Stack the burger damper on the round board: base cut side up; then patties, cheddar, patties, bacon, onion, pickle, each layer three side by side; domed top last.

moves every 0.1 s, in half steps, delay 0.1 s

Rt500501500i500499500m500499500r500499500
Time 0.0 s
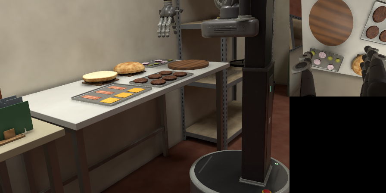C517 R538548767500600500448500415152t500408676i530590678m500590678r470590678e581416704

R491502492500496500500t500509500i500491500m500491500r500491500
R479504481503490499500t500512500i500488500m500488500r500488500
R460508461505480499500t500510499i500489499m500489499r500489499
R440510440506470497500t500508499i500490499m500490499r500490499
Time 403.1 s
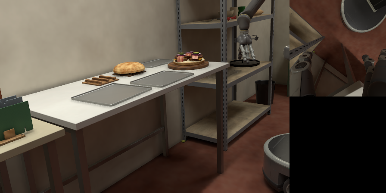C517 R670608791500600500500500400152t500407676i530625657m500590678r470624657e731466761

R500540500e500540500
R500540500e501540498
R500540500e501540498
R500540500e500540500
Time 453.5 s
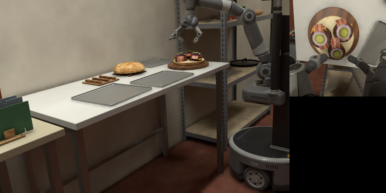C517 R570565771491600505415490551060t500457667i530625657m500541669r470625657e667533773

R500466500e503466499
R500462500e500460500
R500456500e500458500
R500448500e497458501
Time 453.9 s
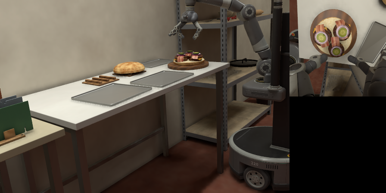C517 R570558771491600505415490551060t500457667i530625657m500541669r470625657e667525772

R500446500e496460500
R500454500e500460500
R500458500e500458500
R501458503e502458501
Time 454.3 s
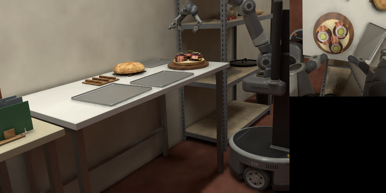C517 R570546771491599505415490551060t500457667i530625657m500541669r470625657e667516772

R499458502e502458501
R500458500e502458501
R500458500e500458500
R500458500e501458498
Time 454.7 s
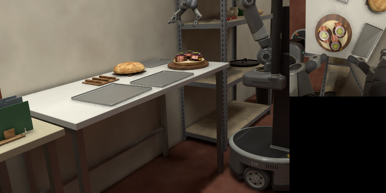C517 R570537771491600505415490551060t500457667i530625657m500541669r470625657e667507773

R500460500e503458499
R500458500e502458501
R500458500e502458501
R500458500e502458501
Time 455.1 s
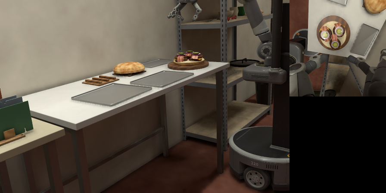C517 R570528771491600505415490551060t500457667i530625657m500541669r470625657e667497773

R500458500e503458499
R502456501e501458498
R500458500e502458501
R500458500e502458501
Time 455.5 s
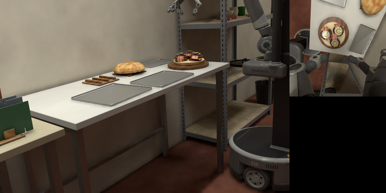C517 R570518771492600505415490551060t500457667i530625657m500541669r470625657e667488772

R500456500e500458500
R500458500e503458499
R500458500e503458499
R500458500e502458501
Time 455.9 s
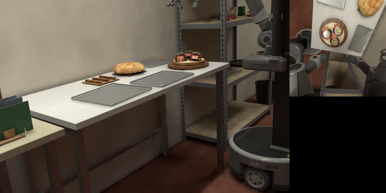C517 R570509771491600505415490551060t500457667i530625657m500541669r470625657e667478773

R500458500e502458501
R502458501e503458499
R500460500e503458499
R500458500e500458500
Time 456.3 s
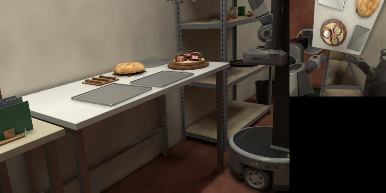C517 R570499771491600505415490551060t500457667i530625657m500541669r470625657e667469773

R500458500e500458500
R500456500e500458500
R502458501e502458501
R500458500e502458501
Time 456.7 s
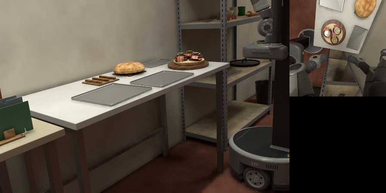C517 R570490771492600505415490551060t500457667i530625657m500541669r470625657e667459773

R500456500e500458500
R500458500e503458499
R500464500e504458500
R500472500e507458500
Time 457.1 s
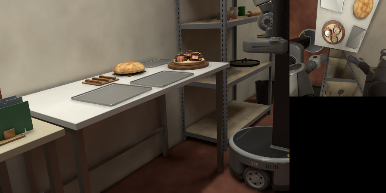C517 R570481771491600505415490551060t500457667i530625657m500541669r470625657e667450773

R500480500e505470499
R500484500e503484499
hold
R502496501
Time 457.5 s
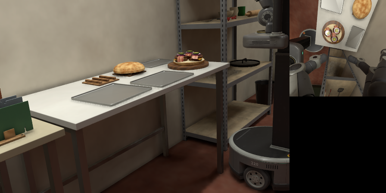C517 R570476771491600505415490551060t500457667i530625657m500541669r470625657e667443772

hold
hold
hold
B499500502
B497500507
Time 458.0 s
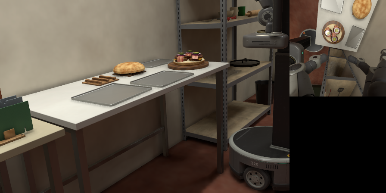C517 R570475771492600505415490551060t500457667i530625657m500541669r470625657e668443772

B495500515
B492500523
B490500530
R501498498 B487500536
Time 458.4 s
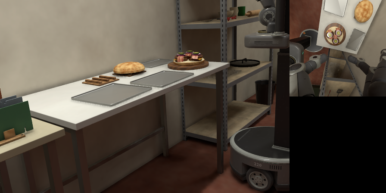C517 R571476762491600504412490547060t500457667i530625657m500541669r470625657e668443769

B485499543
R501500498 B482499550
B480499555
R501498498 B479499559
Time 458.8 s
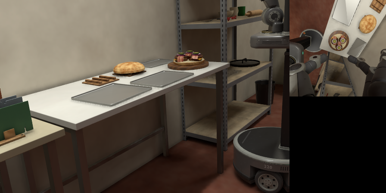C517 R577476738491600503406490534060t500457667i530625657m500541669r470625657e672443759

B477499564
R500500500 B475498569
B474498573
B473498576
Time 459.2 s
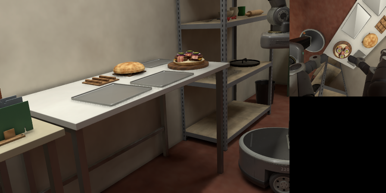C517 R592476704490600501401490514060t500457667i530625657m500541669r470625657e680443746

B472498578
R502498501 B472498580
B471498581
B470497582
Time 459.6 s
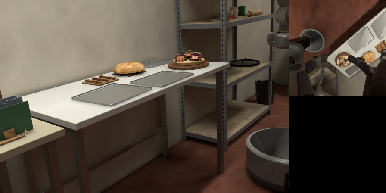C517 R618475670490600499401490490060t500457667i530625657m500541669r470625657e693443731

B471497581
B471497579
B472498577
B472498576
